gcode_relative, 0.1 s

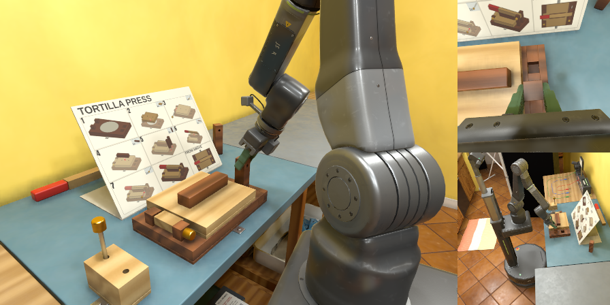R 372 -256 114, 50 -7 -86, -13 -99 0, 29. Base. Camera 75 403 429, 43 -82 -37, -88 -47 2

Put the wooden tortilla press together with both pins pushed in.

G91 G1 X0.0 Y0.0 Z0.0 A0.0 B0.0 C0.0 S45.2
